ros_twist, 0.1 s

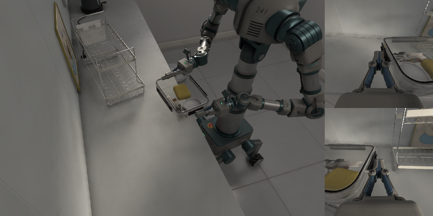R 416 -119 940, 99 13 -8, 13 -99 0, 0. L 416 173 939, 99 -13 -6, -13 -99 1, 0. Base. Camera 873 728 1778, -29 -59 -75, -89 45 0

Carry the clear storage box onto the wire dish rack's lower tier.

right_twist: {linear: {x: 0.000, y: 0.000, z: 0.000}, angular: {x: 0.00, y: 0.00, z: 0.00}}
right_gripper: {position: 0.000}
left_twist: {linear: {x: 0.000, y: 0.000, z: 0.000}, angular: {x: 0.00, y: 0.00, z: 0.00}}
left_gripper: {position: 0.000}
cmd_vel: {linear: {x: -0.019, y: -0.044}, angular: {z: 0.02}}
